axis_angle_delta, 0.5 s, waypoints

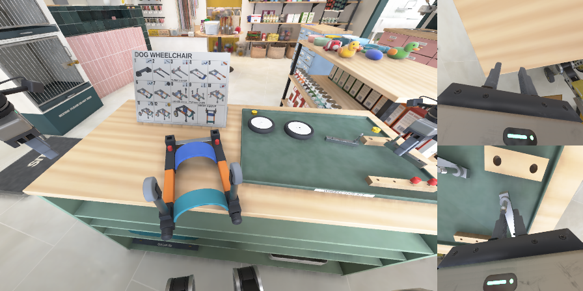R 399 -666 48, 1 1 -100, 15 -99 -1, 15. L 449 400 133, 17 3 -98, -63 -76 -13, 37. Base. Head -7 43. Camera 122 -10 407, 72 -9 -69, -12 -99 0

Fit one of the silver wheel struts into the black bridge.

right position: 0.5 11.5 6.0; rotation: 0.62 -0.56 0.55 27.0; gripper: 0.0
left position: -2.0 6.5 -2.8; rotation: -0.16 0.47 0.87 19.8
base: 0.0 0.0 0.0
